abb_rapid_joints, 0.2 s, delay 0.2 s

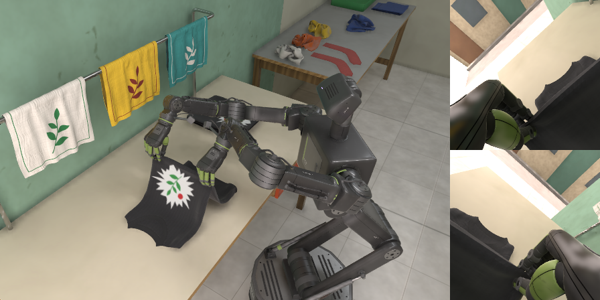R joints 83 25 -52 54 83 -73 -27, 669 -150 997, 8 10 -99, 65 75 13, 2, tips 15 30 124, 21 47 125, 3 47 125, -13 48 122, -28 49 109. L joints 114 2 -103 88 77 -104 122, 502 -5 997, 10 8 -99, -75 -65 -13, 3, tips 15 -32 125, 22 -50 126, 2 -50 126, -13 -48 122, -28 -49 110. Torso joints 339. Base. Camera 597 997 1968, -13 -76 -63, -99 14 3
T_ROB_R: MoveAbsJ [82.9,25.2,-52.5,54.3,83.1,-73.3,-26.8], vmax, fine, tool0;
T_ROB_R: g_MoveTo 2.2;
T_ROB_R: Set_thumb [15.5,29.7,124.0];
T_ROB_R: Set_index [20.6,47.1,124.6];
T_ROB_R: Set_middle [2.6,46.6,125.0];
T_ROB_R: Set_ring [-12.6,47.7,121.8];
T_ROB_R: Set_little [-27.9,48.9,109.3];
T_ROB_L: MoveAbsJ [114.1,1.6,-102.7,88.4,77.4,-104.0,121.9], vmax, fine, tool0;
T_ROB_L: g_MoveTo 3.1;
T_ROB_L: Set_thumb [15.2,-31.7,124.7];
T_ROB_L: Set_index [21.7,-50.0,125.6];
T_ROB_L: Set_middle [1.6,-49.6,126.0];
T_ROB_L: Set_ring [-13.0,-47.8,122.4];
T_ROB_L: Set_little [-27.8,-49.3,109.6];
Set_torso [339.5];
Set_base [0.0,0.0,0.0];

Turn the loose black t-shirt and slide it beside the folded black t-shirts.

T_ROB_R: MoveAbsJ [87.9,24.9,-50.6,53.0,84.4,-75.6,-26.3], vmax, fine, tool0;
T_ROB_R: g_MoveTo 0.0;
T_ROB_R: Set_thumb [19.3,67.6,106.7];
T_ROB_R: Set_index [18.5,26.8,113.9];
T_ROB_R: Set_middle [5.4,36.6,119.1];
T_ROB_R: Set_ring [-12.4,47.3,121.2];
T_ROB_R: Set_little [-27.9,49.4,109.3];
T_ROB_L: MoveAbsJ [123.0,-0.2,-104.0,85.8,82.3,-104.6,118.1], vmax, fine, tool0;
T_ROB_L: g_MoveTo 0.0;
T_ROB_L: Set_thumb [19.9,-73.0,104.6];
T_ROB_L: Set_index [18.1,-27.3,114.2];
T_ROB_L: Set_middle [5.5,-36.6,118.8];
T_ROB_L: Set_ring [-12.8,-47.6,121.8];
T_ROB_L: Set_little [-27.8,-50.1,109.6];
Set_base [0.0,0.1,0.0];
